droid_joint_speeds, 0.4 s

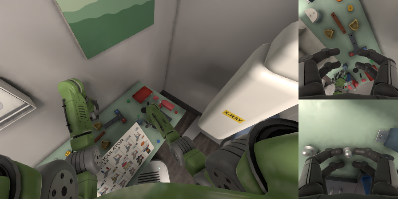R joints -18 -12 48 40 27 -91 -6, 445 -76 797, 0 0 -100, 62 78 0, 22, tips 19 -18 130, 18 20 130, -18 17 130, -18 -17 130. L joints 14 -28 88 53 120 148 -65, 451 292 1064, 0 0 -100, 99 16 0, 37, tips 18 26 130, 18 -26 131, -18 -26 130, -18 26 130. Torso joints 848. Base. Head -7 56. Camera 104 -8 1683, 56 -7 -83, -12 -99 0

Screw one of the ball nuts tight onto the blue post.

[0.00, -0.09, 0.13, 0.06, 0.05, -0.13, 0.06, 0.96, 0.000, 0.012, -0.001, 0.000, -0.011, 0.000, 0.000, -0.014, -0.002, 0.000, 0.014, -0.002, 0.00, -0.01, 0.00, 0.00, 0.00, 0.00, 0.00, 0.71, 0.000, 0.000, 0.000, 0.000, 0.000, 0.000, 0.000, 0.000, 0.000, 0.000, 0.000, 0.000, 0.000, 0.000, 0.000, 0.000, 0.00, 0.00]
